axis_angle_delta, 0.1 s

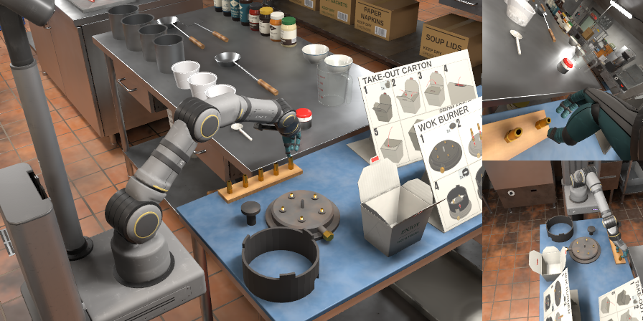R 630 177 964, 0 0 -100, 84 54 0, 28, tips 13 19 105, 20 60 106, 5 60 105. Base. Camera -234 -1020 1906, 41 73 -55, 85 -53 -5

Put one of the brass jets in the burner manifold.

position: 0.0 0.7 -0.5; rotation: -0.40 0.36 0.84 0.5; gripper: 2.9; thumb: 0.0 0.0 0.0; index: 0.1 0.0 0.0; middle: 0.0 0.0 0.0
base: 0.0 0.0 0.0
